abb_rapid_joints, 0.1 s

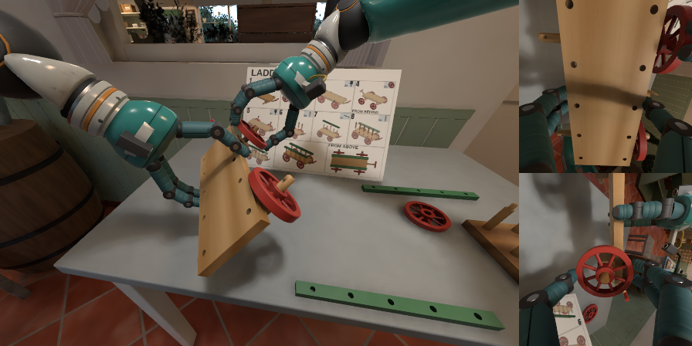R joints 85 44 -81 72 -47 56 105, 523 -9 918, -13 70 -71, -14 69 71, 72, tips 0 -46 146, 12 42 146, -12 42 146. L joints 55 58 -58 113 -95 43 -23, 431 52 879, 15 -69 -70, 14 -69 71, 98, tips 0 59 146, 12 -56 147, -12 -56 147. Torso joints 479. Base. Head -3 36. Camera 196 -4 1049, 81 -4 -58, -5 -100 0
T_ROB_R: MoveAbsJ [84.6,44.0,-80.5,72.3,-46.8,55.9,105.3], vmax, fine, tool0;
T_ROB_R: g_MoveTo 71.7;
T_ROB_R: Set_thumb [0.0,-46.4,145.7];
T_ROB_R: Set_index [11.5,42.5,146.4];
T_ROB_R: Set_middle [-11.5,42.5,146.4];
T_ROB_L: MoveAbsJ [55.2,58.4,-58.0,112.6,-95.3,43.3,-23.3], vmax, fine, tool0;
T_ROB_L: g_MoveTo 97.8;
T_ROB_L: Set_thumb [0.0,58.7,146.0];
T_ROB_L: Set_index [11.5,-56.2,147.0];
T_ROB_L: Set_middle [-11.5,-56.2,147.0];
Set_torso [478.7];
Set_base [0.0,0.0,0.0];
Set_head [-2.9,35.5];

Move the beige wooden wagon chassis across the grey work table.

T_ROB_R: MoveAbsJ [84.2,43.0,-80.9,72.2,-47.2,54.8,105.5], vmax, fine, tool0;
T_ROB_R: g_MoveTo 56.9;
T_ROB_R: Set_thumb [0.0,-17.4,140.8];
T_ROB_R: Set_index [11.5,18.3,142.4];
T_ROB_R: Set_middle [-11.5,18.2,142.5];
T_ROB_L: MoveAbsJ [55.2,58.4,-58.0,112.6,-95.1,43.3,-23.3], vmax, fine, tool0;
T_ROB_L: g_MoveTo 82.8;
T_ROB_L: Set_thumb [0.0,31.1,145.4];
T_ROB_L: Set_index [11.5,-29.7,146.8];
T_ROB_L: Set_middle [-11.5,-29.7,146.9];
Set_head [-3.0,35.5];
